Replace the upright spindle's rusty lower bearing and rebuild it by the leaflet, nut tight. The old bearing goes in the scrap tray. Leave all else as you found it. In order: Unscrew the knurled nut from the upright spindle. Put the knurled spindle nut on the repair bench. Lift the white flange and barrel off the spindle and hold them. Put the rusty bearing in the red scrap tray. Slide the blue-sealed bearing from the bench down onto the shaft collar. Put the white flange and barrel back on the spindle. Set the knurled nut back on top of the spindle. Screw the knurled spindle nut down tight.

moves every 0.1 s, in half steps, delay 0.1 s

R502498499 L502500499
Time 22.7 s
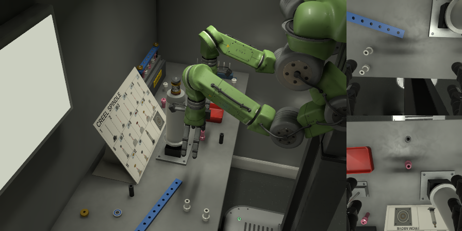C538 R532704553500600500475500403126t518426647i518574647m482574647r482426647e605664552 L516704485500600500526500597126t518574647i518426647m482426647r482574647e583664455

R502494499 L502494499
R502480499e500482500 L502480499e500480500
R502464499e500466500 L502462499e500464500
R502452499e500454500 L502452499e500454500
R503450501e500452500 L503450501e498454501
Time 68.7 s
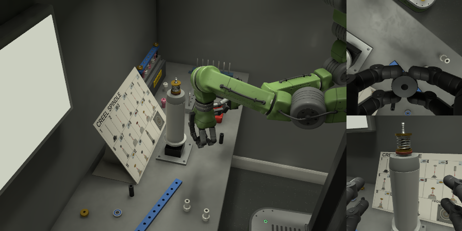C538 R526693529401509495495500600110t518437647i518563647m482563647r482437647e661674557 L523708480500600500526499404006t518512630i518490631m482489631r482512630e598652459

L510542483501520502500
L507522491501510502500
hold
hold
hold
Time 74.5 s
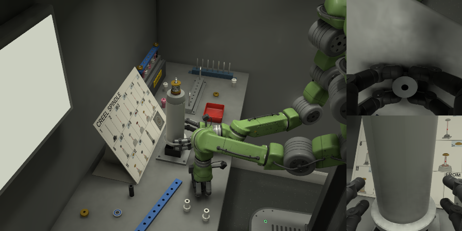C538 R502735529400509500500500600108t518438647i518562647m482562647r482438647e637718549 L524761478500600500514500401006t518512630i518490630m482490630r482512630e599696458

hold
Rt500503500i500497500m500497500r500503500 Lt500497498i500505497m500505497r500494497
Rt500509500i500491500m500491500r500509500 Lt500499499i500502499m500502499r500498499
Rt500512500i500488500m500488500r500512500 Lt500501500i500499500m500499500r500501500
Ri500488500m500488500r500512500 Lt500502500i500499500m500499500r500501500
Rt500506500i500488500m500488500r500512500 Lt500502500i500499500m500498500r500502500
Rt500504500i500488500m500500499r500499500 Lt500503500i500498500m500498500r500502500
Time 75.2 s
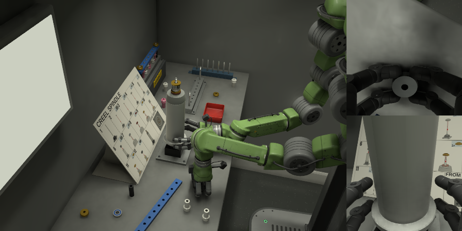C538 R502735529400509500500500600082t518450647i518548647m482551647r482448646e637718549 L524760478499600500514500401010t518514630i518488630m482488631r482514630e599696458

Rt500505500i500489500m500501500 Lt500507501i500492500m500492500r500506500
Rt500507500i500495500 Lt500513500i500485499m500485499r500513500
Rt500508500i500501500 Lt500518501i500478499m500479499r500519500
Rt500498500i500499500m500499500r500501500 Lt500510501i500487500m500487500r500512500
Rt500514498i500470493m500470497r500530498 Li500494500m500495500r500505500
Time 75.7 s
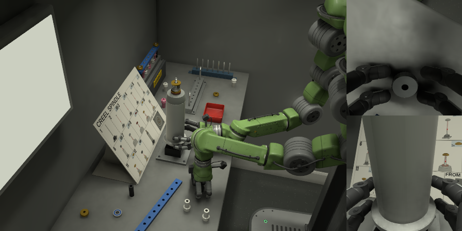C538 R502735529400509500500500600071t518456647i518543647m482552646r482446646e637718549 L524761478499600500514500401046t518531631i518470630m482469630r482530630e599696458

Rt500533492i500447479m500445485r500556487 Lt500499500
Rt500546484i500437466m500433472r500569473
Ri500439468
Ri500440468m500435473
Rr500568474
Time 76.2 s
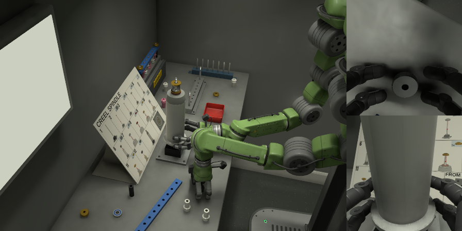C538 R501735529400509500500500600065t518457646i518539646m482548646r482449646e637718549 L524761478499600500514500401045t518531631i518469630m482469630r482530630e599696458

Rt500544485
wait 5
L501498502
hold
hold
hold
R504490498 L504488500
R504478498 L506476500
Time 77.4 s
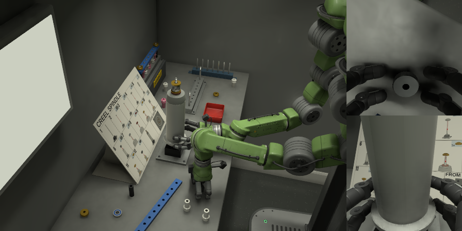C538 R502735529400509500500500600065t518457646i518539646m482548646r482449646e638718549 L524760478500600500514500401045t518531631i518469630m482469630r482530630e599696458

R502464499 L505462502501502502500
R502454499 L504452509502504504500
R502446499 L499458529505510513500
R502438499 L495472545508518520500
R502436499 L496480558509522527500
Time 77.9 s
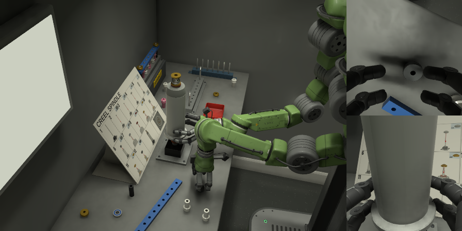C538 R502724529400509500500500600065t518457646i518539646m482548646r482449646e638714550 L524750484491599504506505400045t518531631i518469630m482469630r482530630e603695458

R502436499 L496480562508524529500
R502426499 L496480562509524531500
R502418499 L494480563509524531500
R502404499 L494480563507524532500
R502392499 L494480563505524533500
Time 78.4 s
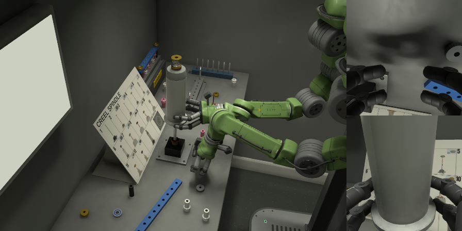C538 R502704529400509500500500600065t518457646i518539646m482548646r482449646e638707549 L521745501466593515481509402045t518531631i518469630m482469630r482530630e610699457

R502384499 L496482562506522534500
R502384499e477474492 L496482562503522533500
R502384499e471478493 L494482554501518530500
R502386499 L495484545503516527500
R502392499 L497490536500512522500
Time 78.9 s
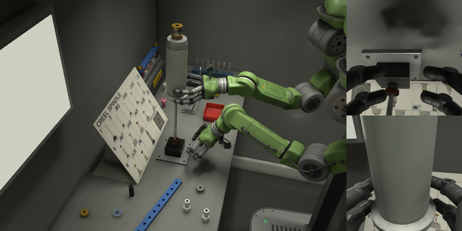C538 R501674529400509500500500600065t518457646i518539646m482548646r482449646e631700548 L518740517445579525462503408045t518530631i518469630m482469630r482530630e615702456

R504402498 L500492526500508515500
R504424498 L501494513501504508500
R504446498
R502470499
hold
